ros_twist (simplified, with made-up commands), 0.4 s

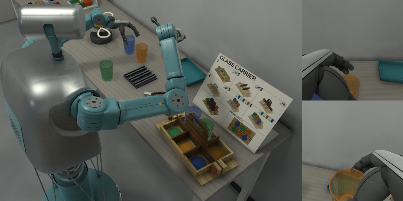R 607 -7 336, 7 60 -80, 99 -11 0, 70, tips 15 5 124, 21 91 126, 4 90 125. L 600 300 201, 22 -60 -77, -94 -34 0, 91, tips 15 6 124, 21 -99 126, 4 -100 125. Base. Camera -168 -882 1086, 44 57 -70, 80 -60 1

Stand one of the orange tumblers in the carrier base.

right_twist: {linear: {x: 0.012, y: -0.234, z: 0.015}, angular: {x: 0.01, y: 0.02, z: 0.15}}
right_gripper: {position: 0.055}
right_thumb: {thumb_x: 0.003, thumb_y: 0.013, thumb_z: -0.004}
right_index: {index_x: -0.002, index_y: -0.010, index_z: -0.001}
right_middle: {middle_x: -0.001, middle_y: -0.007, middle_z: -0.003}
left_twist: {linear: {x: 0.000, y: 0.000, z: 0.000}, angular: {x: 0.00, y: 0.00, z: 0.00}}
left_gripper: {position: 0.090}
left_thumb: {thumb_x: 0.000, thumb_y: 0.000, thumb_z: 0.000}
left_index: {index_x: 0.000, index_y: 0.000, index_z: 0.000}
left_middle: {middle_x: 0.000, middle_y: 0.000, middle_z: 0.000}
cmd_vel: {linear: {x: 0.000, y: 0.000}, angular: {z: 0.000}}
